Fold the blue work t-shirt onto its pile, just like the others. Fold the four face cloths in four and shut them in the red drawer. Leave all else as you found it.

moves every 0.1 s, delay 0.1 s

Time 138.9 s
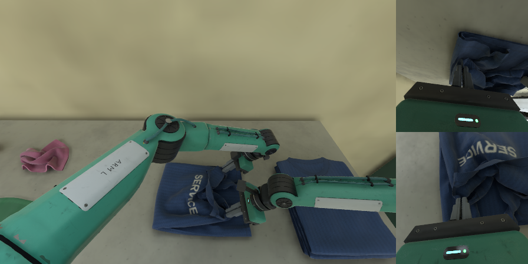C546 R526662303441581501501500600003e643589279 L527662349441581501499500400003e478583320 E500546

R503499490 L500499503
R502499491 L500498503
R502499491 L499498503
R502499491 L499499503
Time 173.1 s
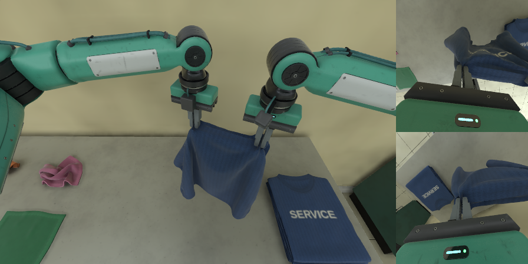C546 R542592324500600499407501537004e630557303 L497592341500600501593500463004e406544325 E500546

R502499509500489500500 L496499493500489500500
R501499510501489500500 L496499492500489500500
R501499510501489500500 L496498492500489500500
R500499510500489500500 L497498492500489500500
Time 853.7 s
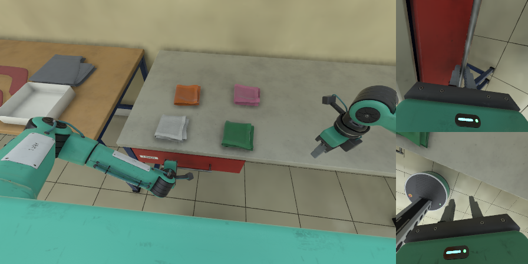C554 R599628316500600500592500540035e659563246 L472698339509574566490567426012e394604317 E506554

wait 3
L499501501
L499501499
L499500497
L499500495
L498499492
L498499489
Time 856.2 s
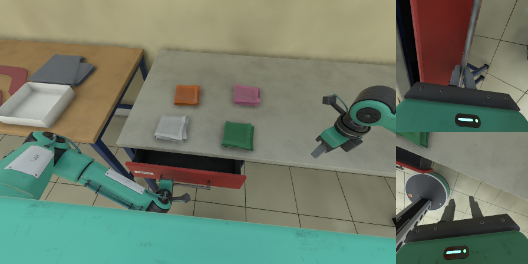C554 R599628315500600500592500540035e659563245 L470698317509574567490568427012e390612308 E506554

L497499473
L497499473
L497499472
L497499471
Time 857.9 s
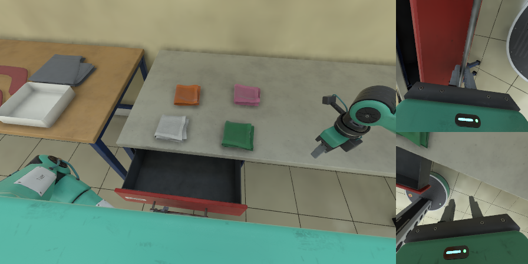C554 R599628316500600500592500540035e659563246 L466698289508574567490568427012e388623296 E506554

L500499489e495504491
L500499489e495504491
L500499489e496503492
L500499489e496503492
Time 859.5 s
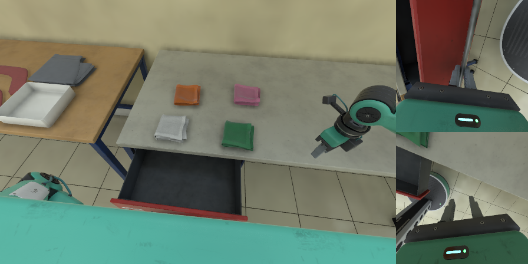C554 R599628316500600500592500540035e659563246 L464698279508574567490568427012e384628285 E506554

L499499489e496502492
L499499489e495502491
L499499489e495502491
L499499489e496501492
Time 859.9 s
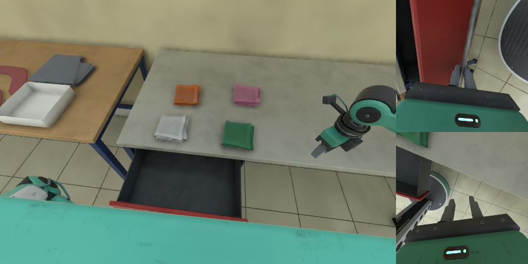C554 R599627316500600500592500540035e659563246 L464698276508574567490567427012e383629282 E506554

L499499489e496501492
L499499489e496501492
L499499489
L499499489
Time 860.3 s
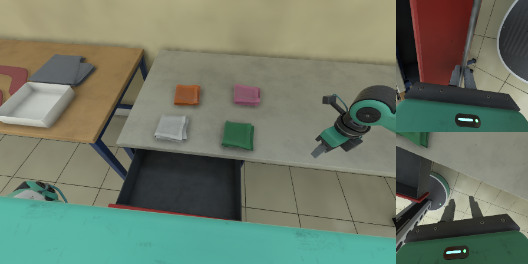C554 R599628316500600500592500540035e659563246 L464698274508574567490567427012e382630279 E506554

L499499489
L499498489
L499498489
L499498489
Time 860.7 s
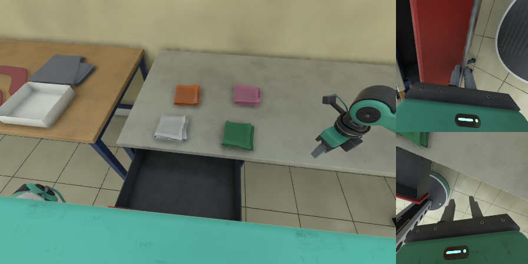C554 R599628316500600500592500540035e659563246 L463698271508574567490567427012e382631277 E506554

L499498489
L499498489
L499498489
L499498489e496500493
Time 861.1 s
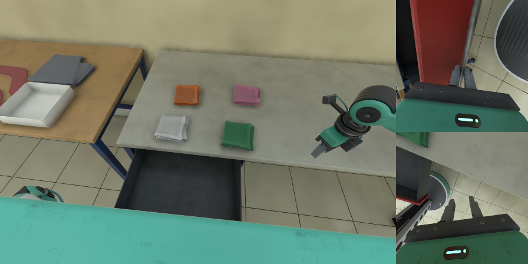C554 R599628316500600500592500540035e659563246 L463698269508574567490567427012e382632276 E506554

L499498489e495500492
Le496500494
hold
L500498495
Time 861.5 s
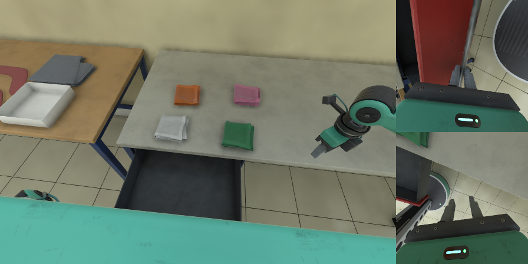C554 R599628316500600500592500540035e659563246 L463699267508574567490567427012e381632274 E506554

hold
L500499495498500499510
L500499496
L500500499499500499504
hold
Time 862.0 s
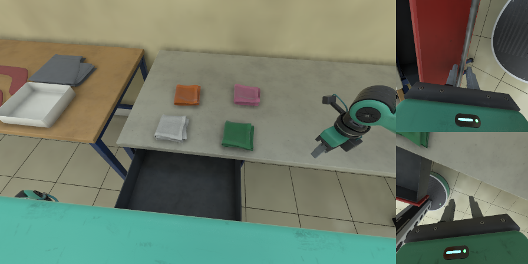C554 R599628316500600500592500540035e659563246 L463698266509575566490566426026e381632274 E506554

L499500500500501499500
R499499500 L498495496
R498499501 L498490491
R496499502 L498483485e492501484
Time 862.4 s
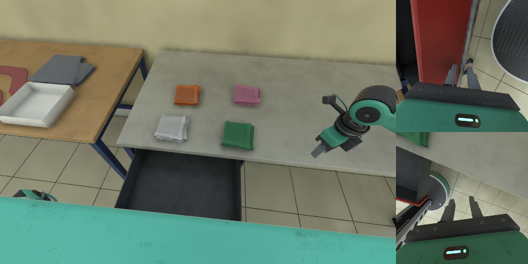C554 R599628316500600500592500540035e659563247 L463697266510575565490566426026e380632273 E506554

R496499503 L497480482500500500503e490500479
L497485487e493500485
hold
hold
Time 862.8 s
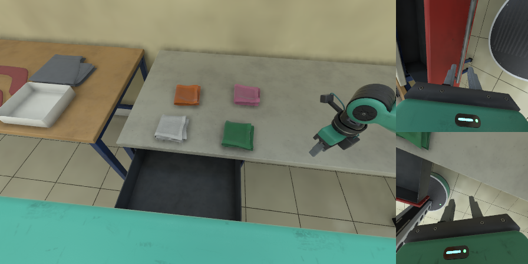C554 R598628317500600500592500540035e659563248 L462691260510575565490566425029e377632268 E506554

hold
hold
hold
R498499499500499500500 L498485499504499499500e493499487
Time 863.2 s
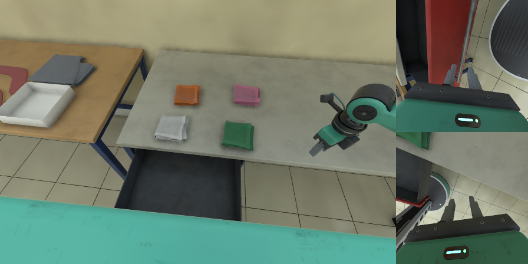C554 R598628317500600500592500540035e659563248 L462691260510575565490566425029e377632268 E506554

R498500500500497500497 L497471500508499499500e490498481
R497500501500496500500 L496467501509499500500e490497479
R496500502500496500500 L497469503510499500500e491497480
R495501503500496500500 L497472504510499499500e491497479
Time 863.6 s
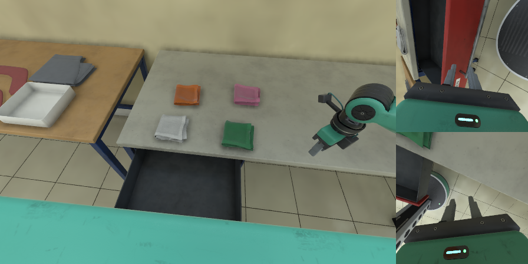C554 R597628318500600500590500544032e659564250 L461679261510567574492574434029e373631259 E506554

R495502503500496500500 L497474505510499499500e491496480
R494502503500497500500 L497478506510499500500e492496481
R493502503500496500500 L498481508509500500500e493496484
R492503505500494500500 L499486516506500500500e494495495
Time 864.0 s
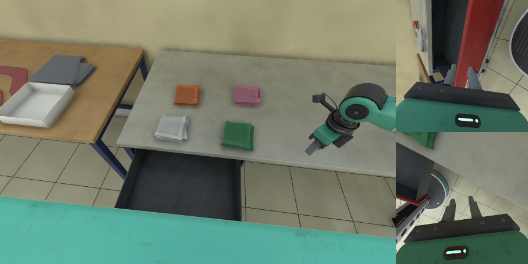C554 R595629320500600500587500549032e658564253 L460670264509557582493582444029e369629252 E506554

R490503507500492500500 L499488526e494494509
R488504510501491500500 L501490538500500500500e495492520
R486505511500490500500 L502491547e496490526
R485505511500490500500 L503492551e496489528
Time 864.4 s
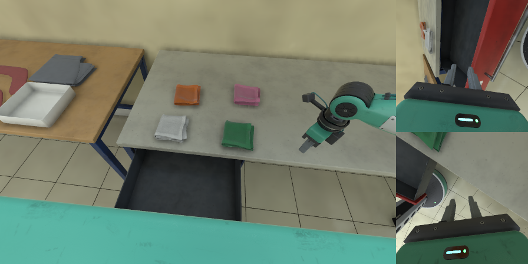C554 R590631324500600500580500560032e656566259 L461665279509555583493583445029e367626258 E506554

R485505511500491500500 L503492550499500500500e497489528
R485504511501491500500 L503491547496500500500e498489527
R485504512501491500500 L503491543493500500500e498487527
R485504512500492500500 L503491541492500501500e499488527
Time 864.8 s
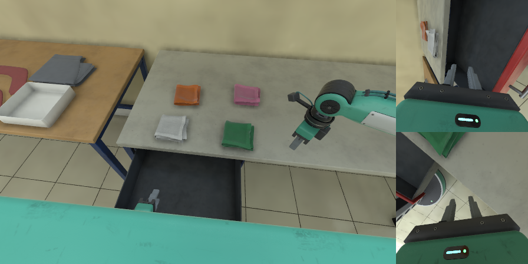C554 R584633329500600500571500570032e652568267 L462662299509560580492580441029e367621269 E506554

R485504511500492500500 L503490540491500501500e500487527
R485505512500492500500 L503491540491500501500e501487528
R485505512500492500500 L503491540492501501500
R485505512500492500500 L503491539492501501500
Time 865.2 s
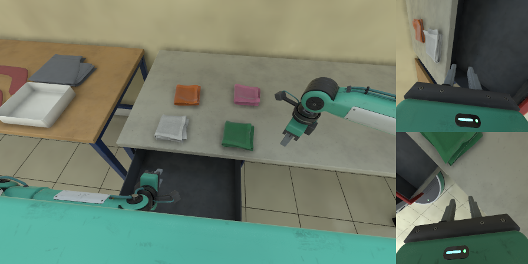C554 R578636335500600500563500578032e648570274 L464658316508569572491572431029e367616280 E506554

R484505512501492500497 L503491538491500500500
R483506513501492500500 L503492537491500500500
R481506515500492500500 L503493538491500501500
R479507517500491500500 L503495538489500502500
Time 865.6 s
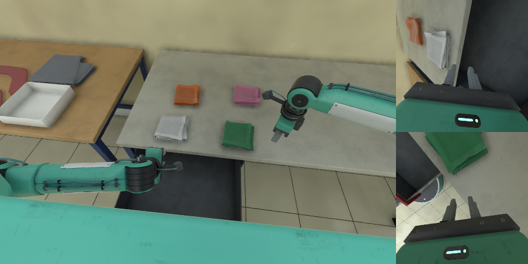C554 R572638340500600500554500584029e645571280 L465656330508577563490564424029e369612287 E506554

R477508518500490500500 L504495538486501502500e511485529
R475510520501490500500 L504494537485501501500
R473511521501490500500 L504493537485500501500
R472512521500490500500 L504495535484500502500
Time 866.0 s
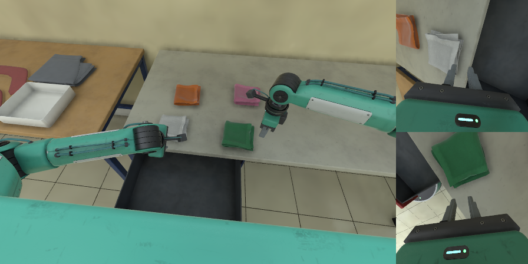C554 R561643349500600500541500591029e634575292 L467653348505589545488545411029e375605301 E506554

R474512520500490500500 L504496534484501502500
R478512518501490500500e476505520 L504496532485501501500
R483511516501490500500 L504497529486501501500
R487510514501493500500 L503499525487501501500
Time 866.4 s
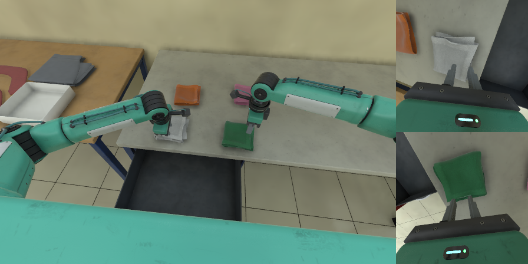C554 R552648357500600500527500596029e624578301 L469652362503597523486524404029e383602310 E506554

R490512511500496500500 L503501522489500501500
R492511509500497500500 L502503521491500501500
R493511508 L503506520491500501500
R495511507501498500500 L502509517491500501500
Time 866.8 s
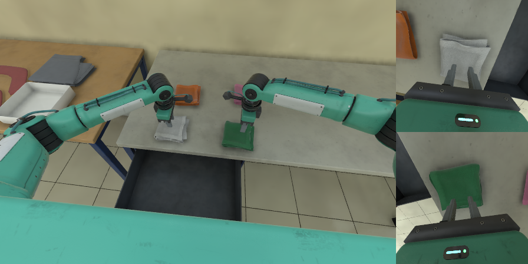C554 R548653362500600500522500598029e619581304 L470654372502600508486508401029e392601316 E506554

R497510505501498500500 L502509514492500501500
R499506502 L501505508495500501500
hold
hold
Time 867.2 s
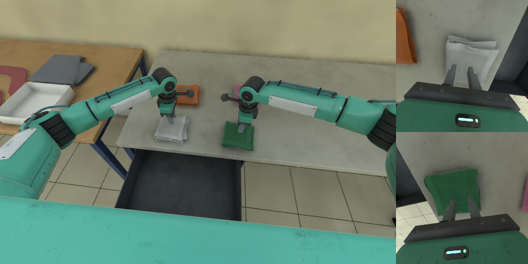C554 R548657363500600500520500598029e617582304 L471657376501600500486500401029e397601319 E506554

R500498499
hold
hold
hold
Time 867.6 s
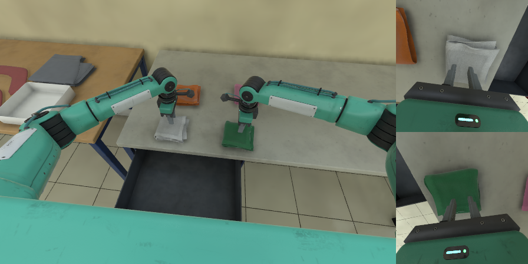C554 R548656364500600500520500598029e617582305 L471657376501600500486500401029e397601319 E506554

R500499500 L500500499
hold
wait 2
R500503498 L501503499
R499507498 L501507499
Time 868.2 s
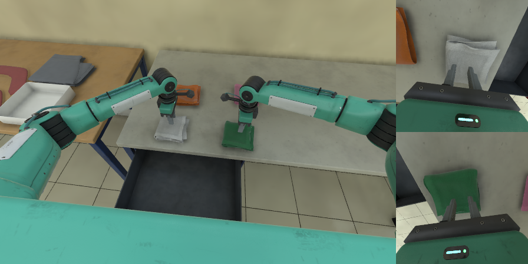C554 R548657364500600500520500598029e617582305 L471657376501600500486500401029e397602319 E506554

R498510498 L501510499
R497510499 L500510500
R497510499 L500510499
R498509498 L500508499
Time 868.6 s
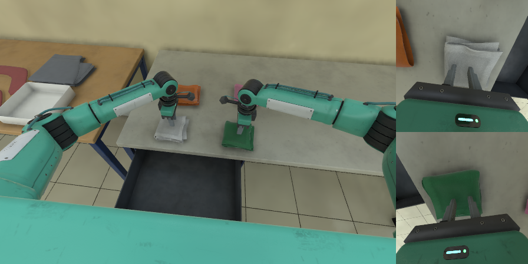C554 R547661364500600500520500598029e616585305 L471661376501600500486500401029e398603318 E506554

R499505498 L501505499
hold
hold
hold
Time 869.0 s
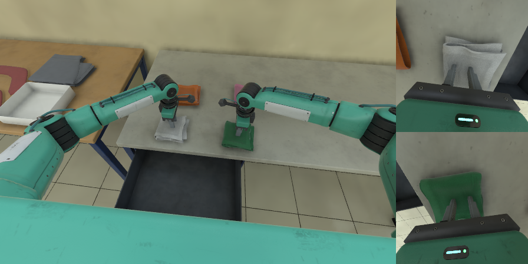C554 R546663364500600500520500598029e615586305 L471663376501600500486500401029e398604318 E506554

hold
R500500499
R500501499 L500500499
L500502499
hold
R500500499 L500502499
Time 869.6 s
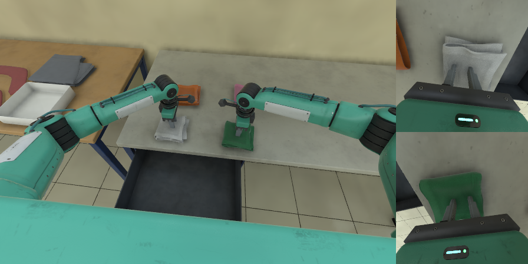C554 R546663364500600500520499598029e615586305 L471664376501600500486500401029e398604318 E506554

hold
L500500499
hold
R500500499 L500500499
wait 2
R500500499
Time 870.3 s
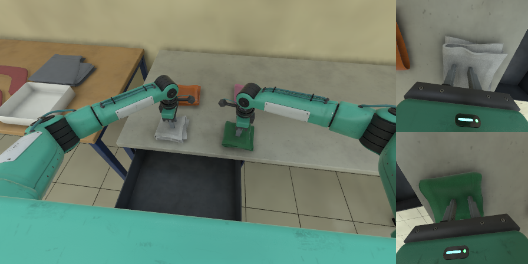C554 R546664364500600500520499598029e615586305 L471664376501600500486500401029e398604318 E506554

hold
R498500498500499500500 L499500497
R496500496 L499501496
R492500494 L497501493
R489500492 L496500491
R486500490500499501500 L494500488
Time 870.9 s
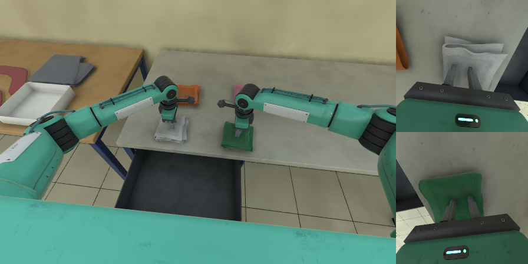C554 R544664362500600500519499598029e614586305 L471665374501600500486500401029e396605317 E506554

R484500489 L494500486
R482500487 L493500485
R481500486 L493500484
R480500486499499500500 L492501483
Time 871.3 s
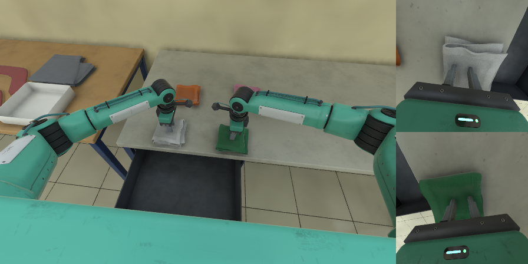C554 R537664358500600500518500598029e612588306 L468665369501600500486501401029e392605314 E506554

R479500486 L492501482
R479500486 L492500482499499501500
R480500486 L493500483
R481500487500499500500 L493500484
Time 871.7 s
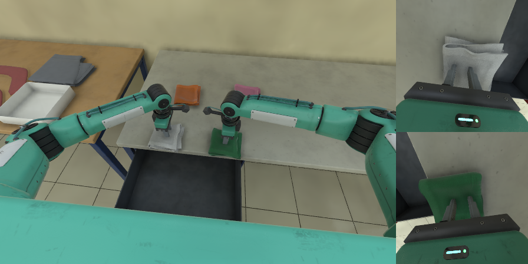C554 R529664353500600500518500598029e608590308 L465665362500600500486500401029e387605311 E506554

R483500488 L493501485500500500500
R485499489 L494500487
R488500491 L495500489
R492500494500499501500 L497500492
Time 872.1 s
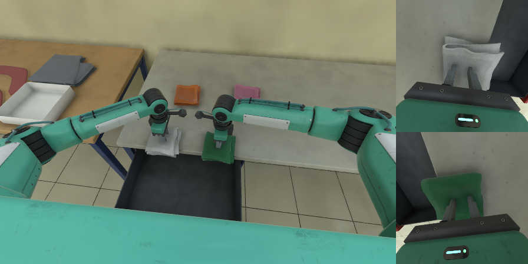C554 R523664349500600500517500599029e605591309 L463665358500600500486500401029e384605309 E506554

R495500496 L498501495
R497500497 L499501497
hold
hold
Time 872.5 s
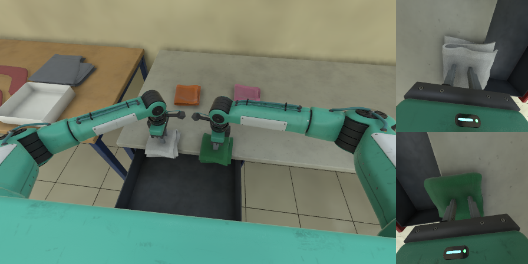C554 R520664347500600500516500599029e603591310 L462665356500600500486500401029e383606307 E506554

hold
L500500499
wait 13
R500491499502500500503 L499490498501499500503
R499482499503499499500 L498481498503499500500
R499479497504499499500 L498479497504500500500
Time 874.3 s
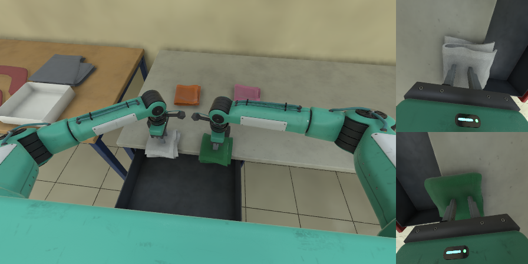C554 R520662347500600501516499599032e604590310 L462662355500600501487501401032e382604307 E506554

R499483496505499499505 L499483495505500500505
R499489493508500499500 L500489493508500500500
R500494490512500499505 L500494490512500499505
R499497485515499498500 L499497484515500498500
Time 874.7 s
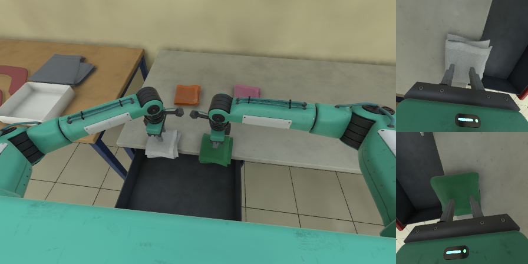C554 R519656345502599511515489598042e606588310 L462657353501599511487511401042e378603305 E506554

R498497481516499498506 L498497480516500498506
R497497478515499498500 L498497477515500498500
R498497477515500498505 L498497476515500498505
R498498476515500498500e497506500 L498498476515500498500
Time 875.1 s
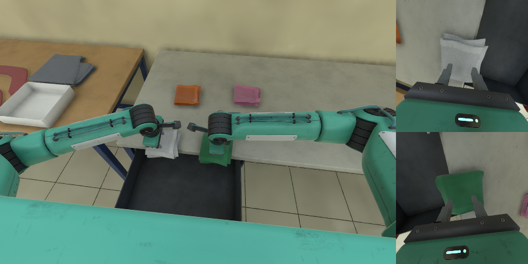C554 R519655339504595530513470594048e607589309 L461656347503595530488530405048e372603299 E506554

R498498476515499498505e494506501 L498498476515500498505
R498498479515499498500e492508501 L499499478515500498500
R499499481515500498503e490510501 L499499481515500499503
R499501484514500498500 L499501485515500499500
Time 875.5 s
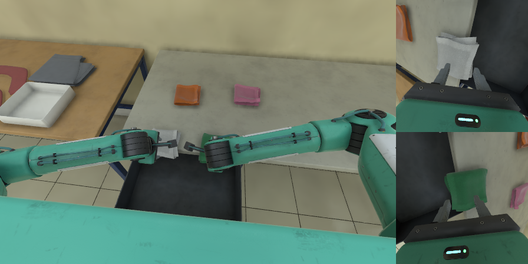C554 R517654329507585552511447584061e604593309 L460655337507585552489553416061e365606288 E506554

R499503486513500499500 L499503487514500499503
R499506488513500499500 L499505488513500498500
R500508488513500499505 L500507488513500498500
R500511488513500498500 L500511489513500499500
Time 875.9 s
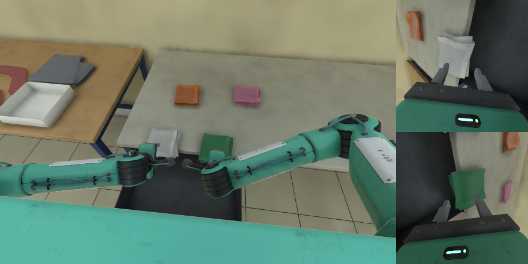C554 R517656323509573568510432572066e599599309 L459657331509573568491568428064e363609281 E506554

R500513489513500498503 L500513490513500499505
R499515490513500498500 L500515490513500499500
R500517491513500499503e484516497 L499517491513500498503e502510487
R500518492513500499500e484517495 L500518492513500498500
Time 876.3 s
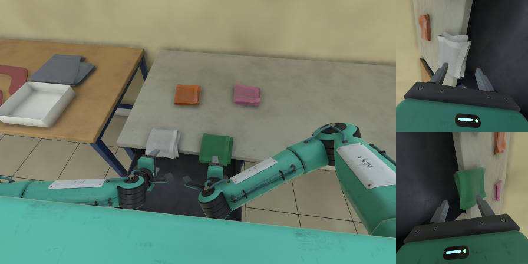C554 R516661320511561579508420560069e594604308 L459662328510561579492579440069e363613275 E506554

R500518493512500499500e489520490 L500517494512500499500
R500511495507500499500e495515491 L501511496508500499500
hold
hold
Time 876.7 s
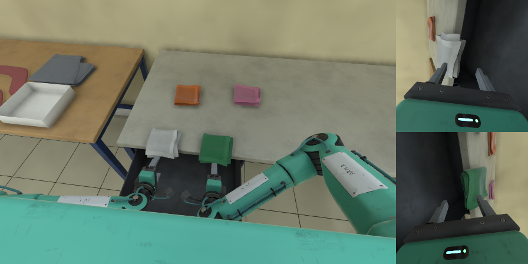C554 R516668318512547588506412547072e589612305 L459669326511547588494588454072e364617271 E506554

hold
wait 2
L501498498
R501500499
hold
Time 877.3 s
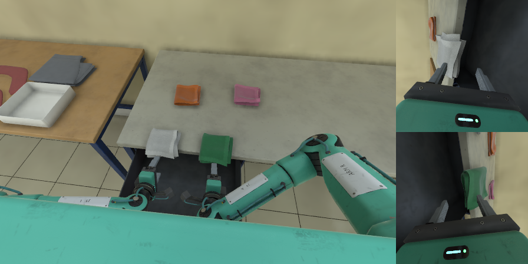C554 R516668318512547587506412547072e589612305 L459669326511547588494588453072e364617271 E506554

hold
hold
R501499503504500500500e501503498 L501500505503500500500
R502500508507500499500e502505496 L501501510506500500500
R503501511508500499500e503506495 L502501512508500500500
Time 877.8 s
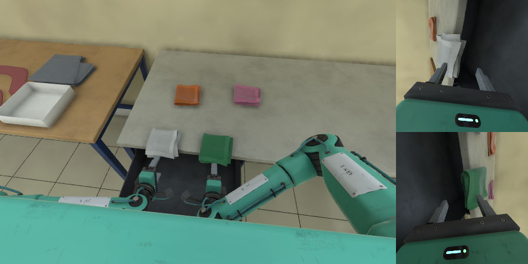C554 R516668319512544589506410544072e589613304 L459669327511545589494590456072e365618271 E506554

R503500512508500499503e503505495 L502500512508500499503
R502500512508500499500e503506495 L502500512508500499500
R502499513508500499500e503506495 L502499513508500499500
R502499515506500499500e507506493 L502499515506500500500
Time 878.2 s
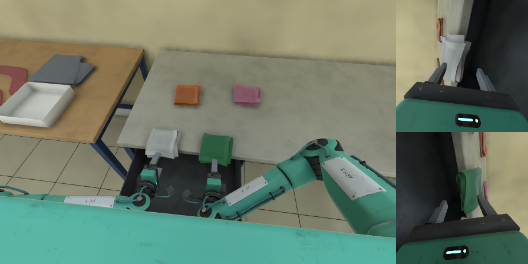C554 R517669324512534593504406534075e590616302 L459669333512534593495594466075e367620272 E506554

R502499517504500500496e511506491 L503499517503500500496
R503499517e513506490 L503499519502500500500
R503498517502500500500e512505491 L503498518502500500495
R502498515e508502495 L502498514
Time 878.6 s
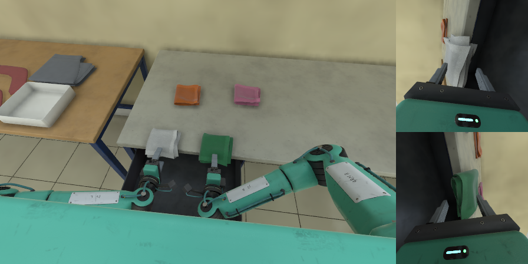C554 R518669330513529595504404529071e594618299 L460669339512530595496595471071e368620274 E506554

R501499510502499500500 L501498509501500500500
R501499505 L501498505
hold
hold
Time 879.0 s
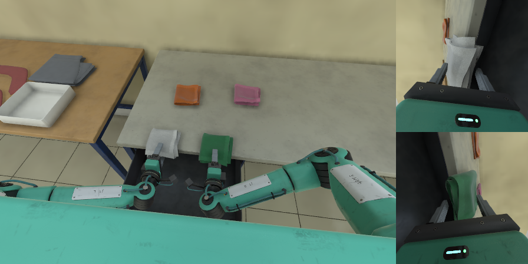C554 R518668336512527595503404527071e596618298 L461669344512528595496596472070e369620276 E506554

R501499498500500500487 L500499499501500500488
hold
R500498499
L501498499
